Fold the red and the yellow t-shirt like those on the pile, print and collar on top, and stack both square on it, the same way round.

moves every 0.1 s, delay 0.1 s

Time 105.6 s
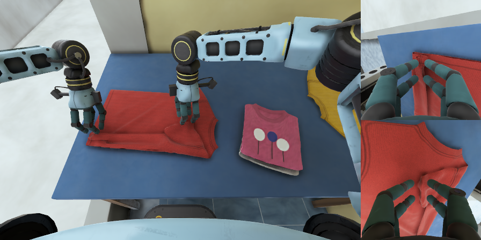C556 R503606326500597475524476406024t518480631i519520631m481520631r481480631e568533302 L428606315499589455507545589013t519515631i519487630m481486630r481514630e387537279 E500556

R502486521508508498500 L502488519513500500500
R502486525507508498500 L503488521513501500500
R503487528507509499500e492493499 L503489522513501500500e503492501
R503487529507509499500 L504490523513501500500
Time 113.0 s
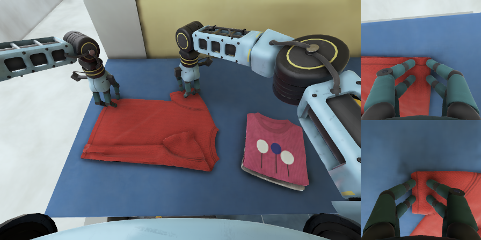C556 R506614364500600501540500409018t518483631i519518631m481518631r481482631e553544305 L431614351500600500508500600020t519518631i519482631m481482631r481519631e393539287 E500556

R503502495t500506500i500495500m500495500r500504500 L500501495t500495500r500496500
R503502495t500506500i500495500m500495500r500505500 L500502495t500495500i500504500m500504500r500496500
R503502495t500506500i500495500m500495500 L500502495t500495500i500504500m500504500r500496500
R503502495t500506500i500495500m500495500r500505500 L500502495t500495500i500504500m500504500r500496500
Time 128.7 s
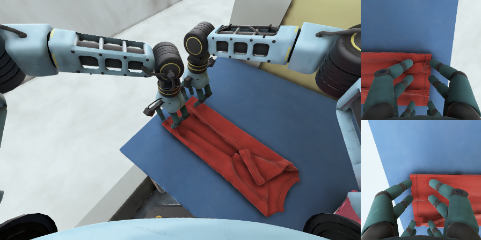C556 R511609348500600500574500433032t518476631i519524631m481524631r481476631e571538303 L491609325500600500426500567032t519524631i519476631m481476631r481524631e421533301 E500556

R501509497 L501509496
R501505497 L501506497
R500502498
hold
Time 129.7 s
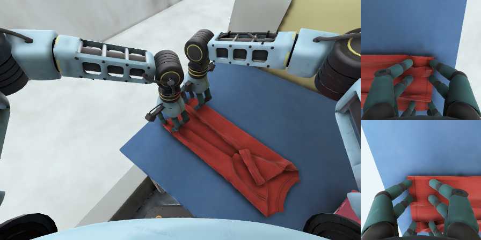C556 R512613348500600500573500432032t518476631i519524631m481524631r481476631e572540303 L492613324500600500426500567032t519524631i519476631m481476631r481524631e422535301 E500556

R500507499 L500506499
L500505499i500499500
L500504500
L500503500i500498500
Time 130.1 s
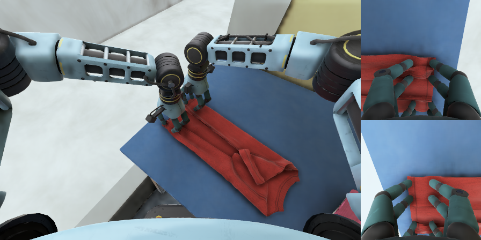C556 R512614348500600501573501432032t518476631i519524631m481524631r481476631e571541304 L492614324500600500426500567031t519524631i519477631m481476631r481524631e422536302 E500556

R501503499
L500502500
Rt501500499 Li500498501
Rr500501500
Li500498501
Rm500501500 Lr500500501
Ri500499500m500499500
Rt500503500i500494499m500494499r500506499
Rt499509498i500485496m500485496r500515496 L500502499t500496501i500504501m500505500r500495500
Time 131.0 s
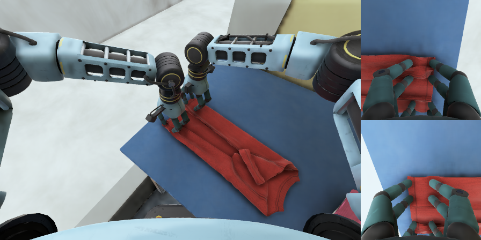C556 R512614348500600501573501432031t519476630i519523631m481524631r481476631e572541303 L492614325500600500426500567031t519524631i519476631m481476631r481524631e422536302 E500556

R501502498t499518494i500472488m500472488r500528488 L501502498t500496500r500494499
R502502498t500526488i500462477m500462477r500538478 L502502497t500495500i500505500m500505500r500494500
R503501497t500522489i500469480m500468479r500532480 L503503497t500494500i500506500m500505500r500494500
R503501496t500519491i500475484m500470481 L503502496m500505500r500495500
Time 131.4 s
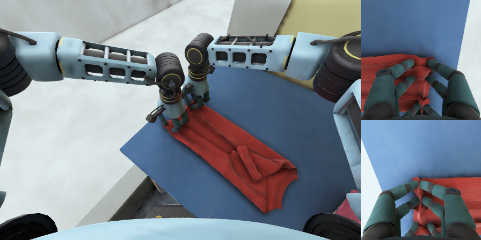C556 R512615348500600500573500432000t518489626i519505625m481508626r481491626e572541303 L492614324500600500426500567024t519520631i519480631m481481631r481519631e422536302 E500556

R503501496 L503502496t500495500i500505500m500505500r500495500
R503502497i500475483m500470480r500530481 L503502496t500495500i500505500m500505500r500495500
R503502497t500520490i500474482m500469479r500531480 L503502497t500495500i500505500m500505500r500495500
R503502497 L503502497t500495500i500505500m500505500r500495500
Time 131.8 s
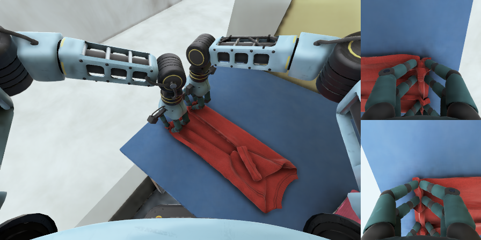C556 R513615347500600501573500432000t518490627i519505626m481508627r481491627e573541303 L493614323500600500426500567013t519514631i519485631m481486631r481513631e423535302 E500556

R504502496i500473481r500531479 L503502497t500495500i500505500m500505500r500494500
R504503496m500468478 L503502496t500494500i500505500m500505500r500494500
R504503496t500520489 L503502496t500494500i500505500m500505500r500494500
L503503496t500498500i500506500m500506500r500493500
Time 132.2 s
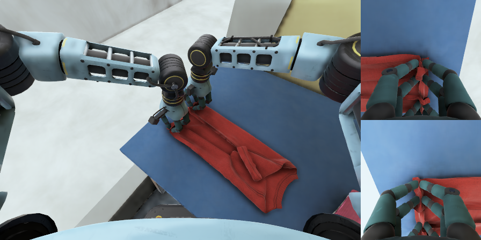C556 R514615346500600501573501432000t518490628i519505626m481508628r481491627e574540303 L494614322500600500426500567005t519509632i519489631m481491632r481509632e424535302 E500556

Rm500468477r500532478 L502503497i500506499m500507499r500492499
R502503498 Lt500499499i500507499m500508499r500496498
L501502498i500507499m500504498
Lt500489495i500513494m500516492r500483492
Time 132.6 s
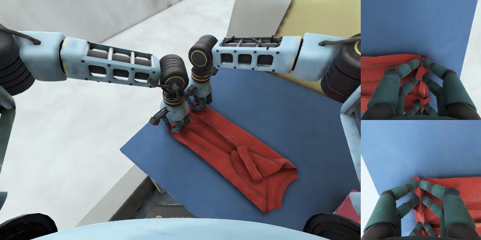C556 R514615346500600501573501432000t518490628i519505626m481508628r481491628e575540302 L494613322500600501426500567003t519511632i519491632m481492633r481509633e424535302 E500556

Lt500478489i500527483m500530481r500467480
Lt500471481i500538469m500541467r500456465
Lt500471481i500539468m500542465r500456464
Lt500471481r500456464
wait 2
R501500499 L500500499
R501496499 L500497499
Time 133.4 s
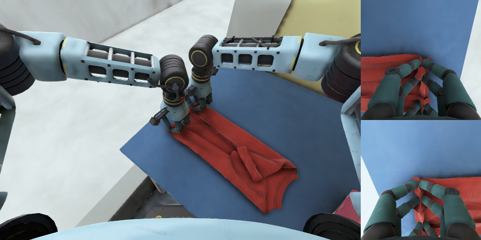C556 R514615345500600501573501432000t518490628i519505626m481508628r481491628e575540302 L494614322500600500426500567000t519509631i519493631m481492632r481508633e424535302 E500556

R502492498 L501492499
R502487498500499500500 L501488498
R503483497 L502484497500501500500
R503479496i500473481 L502482497
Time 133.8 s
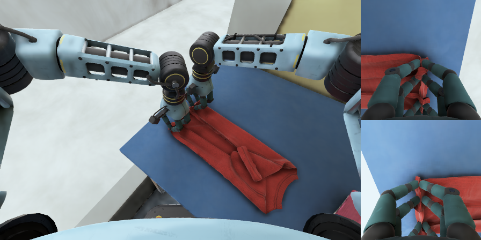C556 R515612345500600500574500432000t518490628i519504626m481508628r481491628e576539302 L494611321501600500426500567000t519508631i519493631m481492632r481508633e424534302 E500556

R504477495 L503479496
R505475494 L504476496
R507471492t501521489i500473481 L507472493500500501500
R510467490500500501500e513485492 L510468490
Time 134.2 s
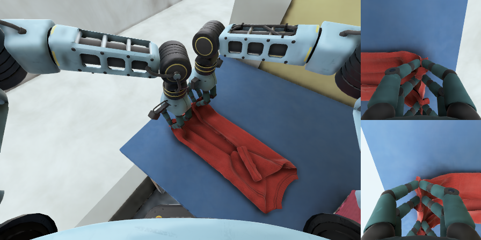C556 R516604344500600501574501433000t518490628i519504626m481508628r481491628e578536300 L496604320500600500426500568000t519508631i519493631m481492632r481508633e423531301 E500556

R513465486500501501500e519483488 L513465487501501502500
R515464484501501502500r500533477e521482486 L515464485501501502500
R516467483501501502500i500472480 L515467484502501503500
R516471483502500502500m500467476 L515471484
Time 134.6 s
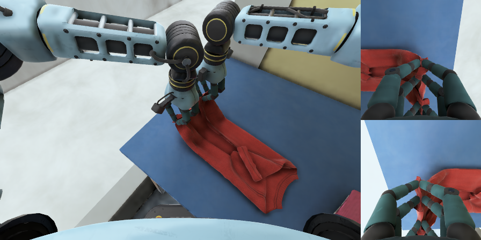C556 R520593339498600502573502432000t518491628i519504626m481508628r481491628e584531297 L500592317498600501427498568000t519508631i519493631m481492632r481508633e426526300 E500556

R516476484501500502500 L515476484502500502500
R515479484501501502500 L515480485502501502500
R514483485501501502500t500521488 L514483485
R513485486 L513486486501501502500
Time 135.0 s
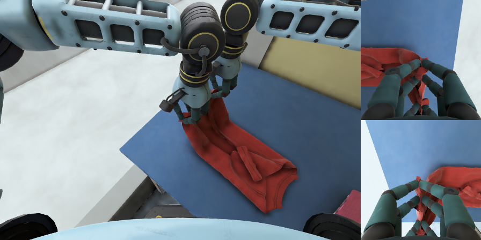C556 R526585334495600503573506432000t518491628i519504626m481508628r481491628e592527292 L505584312496600504427494569000t519508631i519493631m481492632r481508633e431521299 E500556

R512489487501500501500 L512489487501500502500
R511491488501500501500 L510491489501500502500
R508494491 L507494492
L504497495
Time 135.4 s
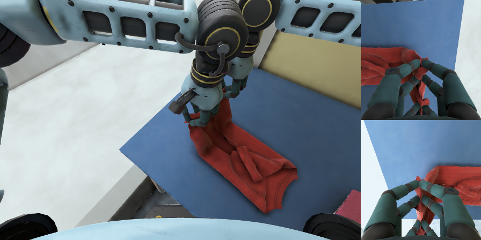C556 R530581330494600505573508432000t518491628i519504626m481508628r481491628e597527288 L509581308493600505428492569000t519508631i519493631m481492632r481508633e436518298 E500556

hold
hold
hold
hold
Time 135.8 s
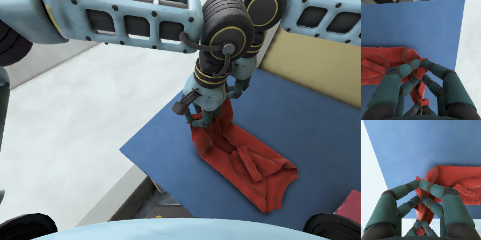C556 R531581330494600505572508432000t518491628i519504626m481508628r481491628e599527286 L509580307493600505428492569000t519508631i519493631m481492632r481508633e437518298 E500556

hold
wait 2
B497497500
B490489500
B480478500
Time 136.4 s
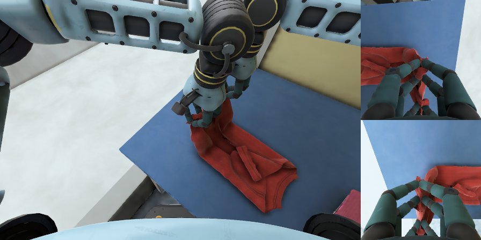C556 R531581330494600505573508432000t518491628i519504626m481508628r481491628e599527286 L510580307494600505428492569000t519508631i519493631m481492632r481508633e437518298 E500556

R503498496501500501500 L503498496501500501500 B471469500
B463462500
B459457500
B459455500
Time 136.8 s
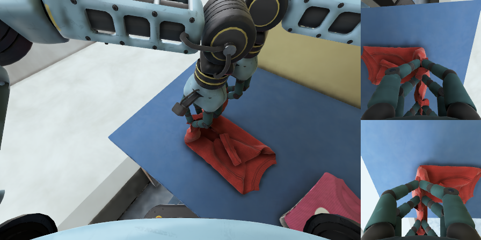C556 R531580329493600505573509432000t518491628i519504626m481508628r481491628e597527288 L510580307493600505428491569000t519508631i519493631m481492632r481508633e435517300 E500556

B461458499
B465463499
B472470500
B481480500
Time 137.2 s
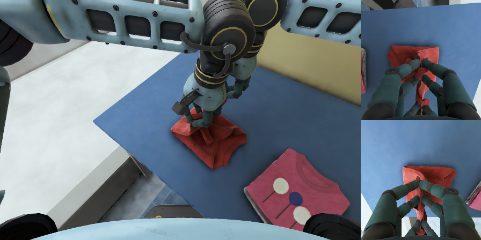C556 R530580330493600505572509432000t518491628i519504626m481508628r481491628e596527288 L509580308493600505428491569000t519508631i519493631m481492632r481508633e435518300 E500556

B491491500
hold
hold
hold
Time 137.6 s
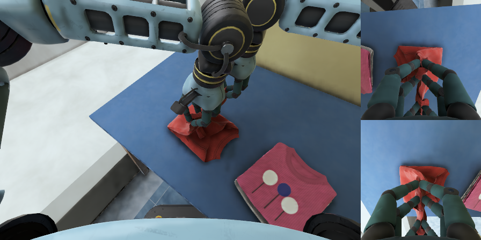C556 R530581330493600505573508432000t518491628i519504626m481508628r481491628e598527287 L509580308493600505428491569000t519508631i519493631m481492632r481508633e437518298 E500556

hold
hold
hold
hold
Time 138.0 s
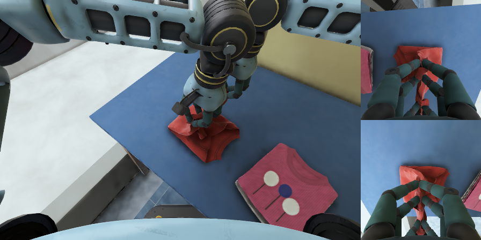C556 R530580330493600506573509432000t518491628i519504626m481508628r481491628e599527286 L509580307493600505428491569000t519508631i519493631m481492632r481508633e437518298 E500556

R501502498501500501500 L501502498501500501500
R503504495 L503504495
R506506492502500503500 L506507492502500502500
R508508491503500503500 L507509491503500503500
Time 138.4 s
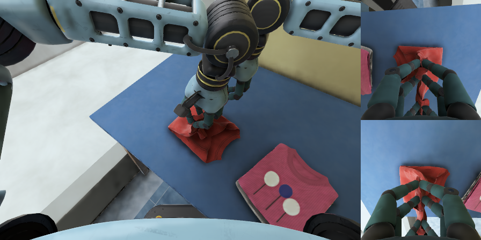C556 R531581329492600506572510432000t518491628i519504626m481508628r481491628e600527285 L510581306492599506428490569000t519508631i519493631m481492632r481508633e439518298 E500556

R508510491503500504500 L508511490503500504500
R508513490503500504500 L509513490504500504500
R508515490503500505500 L509515490504500504500
R508517490504500505500 L508517490504500504500
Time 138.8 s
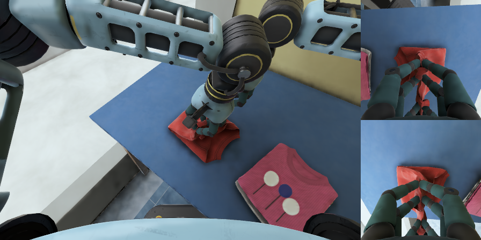C556 R534585326488599510572516432000t518491628i519504626m481508628r481491628e605530282 L513585304487599510429484568000t519509631i519493631m481492632r481508633e444517298 E500556

R508518490504500505500 L507518491504500505500
R507520491505500505500 L507520491504500505500
R506521491504500506500 L506521492505500506500
R506522492504500506500 L505523492505500505500
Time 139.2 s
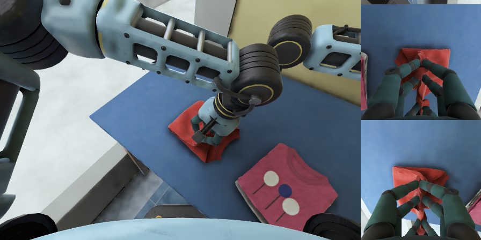C556 R536591324482597514571523433000t518491628i519504626m481508628r481491628e611535277 L516591301482597514430477567000t519509631i519493631m481492632r481508633e451518297 E500556

R505523493504500506500 L504523493505500505500
R504524494505500505500 L504524493504500505500
R503523494504501505500 L503523494504500505500
R502521495504501505500 L502521495504500505500
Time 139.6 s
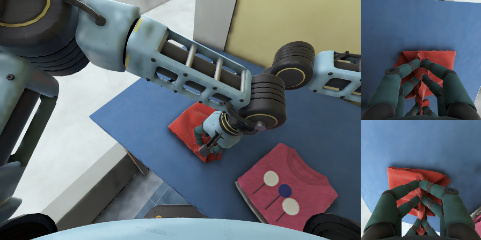C556 R538599322476595519569531434000t518491628i519504626m481508628r481491628e615540271 L517599299476595519431469566000t519509631i519493631m481492632r481508633e458520296 E500556

R502519495503500504500e506507490 L502519496503500504500
R501516497503500503500 L501516497503500503500
R500510498502500502500 L500511498
hold
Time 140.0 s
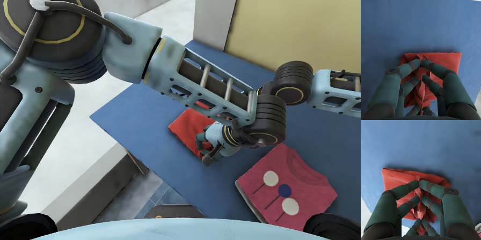C556 R539606321471593523567536435000t518491628i519504626m481508628r481491628e618543268 L518606298471593523433463565000t519509631i519493631m481493632r481508633e464523295 E500556

hold
R499500499
hold
hold
hold
hold
R499500500
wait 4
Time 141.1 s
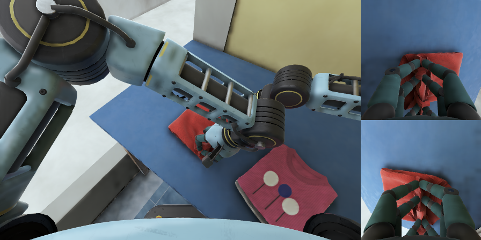C556 R539607321471593523567537435000t518491628i519504626m481508628r481491628e618543267 L518607298471593523433463564000t519509631i519493631m481493632r481508633e465524295 E500556

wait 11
R499500499501500500500 L499500499
Rt501515492i500479486m500474483r500526483 L499501499501500501500t500478487i500531477m500534475r500464474
R499500499501500501500t501501499i500498498m500494496r500507496 Lt500496496i500509493m500511492r500488491
R499500499t501487503i500517504m500513502r500488502 L499501499t500513500i500487499m500487498r500512498
R500501499501500501500t500484503i500521505m500517503r500483503 L499501499501500501500t500517500i500482500m500482499r500518498
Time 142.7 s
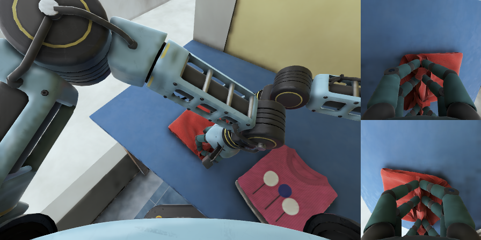C556 R539607321470592524567538436000t518489628i519505627m481509628r481491628e618544267 L518607298470592524433462564001t519509630i519492630m481492631r481508632e465524295 E500556

R500501498t500485503i500521504m500519503r500481503 L500501498t500518501i500479501m500480500r500520500
Rt500494501i500511502m500510502r500490502 Lt500508500i500489501m500489500r500511500
R501500498i500504500m500503500r500497500 L501500498t500502500i500497500m500496500r500503500
R501499498 L501500498t500499500
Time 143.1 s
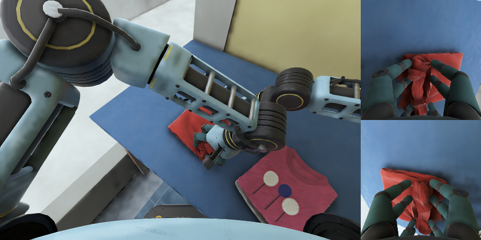C556 R539607321470592524566539436035t519474631i519525631m481526631r481474631e619544266 L518607298469592524434461564036t519527631i519474631m481474631r481526631e466524295 E500556

R501499497 L501499497i500501500m500501500
R501497497 L501497497
R502494496499499499500 L502494496499500499500
R502490496498500497500 L502490496498500497500
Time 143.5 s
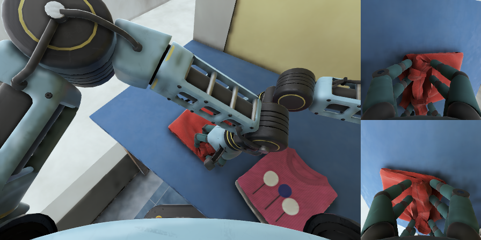C556 R540607320470592524566539436035t519475631i519525631m481525631r481475631e619544265 L519607298469592524434461564035t519526631i519475631m481475631r481525631e467524294 E500556

R503486496497500496500 L502486495497500496500
R502484497496500495500 L501484496496500495500
R500482498495500494500 L500482498495500494500
R495479503494500492500 L495480503494500492500
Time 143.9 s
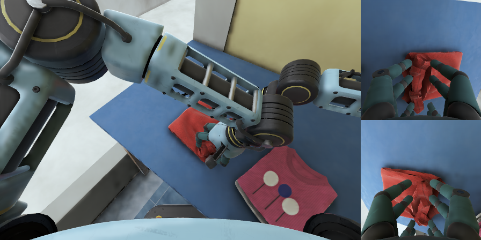C556 R541603319474594521568534435035t519475631i519525631m481525631r481475631e619543266 L520603296474594521432466565034t519526631i519475631m481475631r481525631e464523295 E500556

R489477508493500491500 L490478509493500491500
R483476514492500490500 L483477515492500490500
R478478518492500489500e466476540 L479478519492500490500
R477482520493500490500 L477483520492500490500
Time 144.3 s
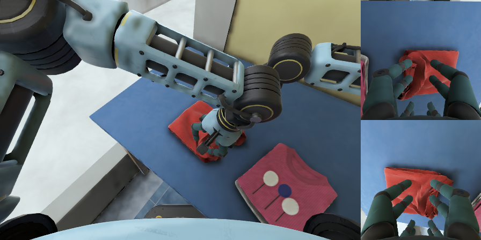C556 R538596322483598513571521433035t519475631i519525631m481525631r481475631e613538274 L517596300484598513429479567034t519526631i519475631m481475631r481525631e454521298 E500556

R477488520494500491500 L477488520493500492500
R477493520495500493500 L478494520495500493500
R477497520496500494500 L478498520496500495500
R478500520497500495500 L478500520497500495500
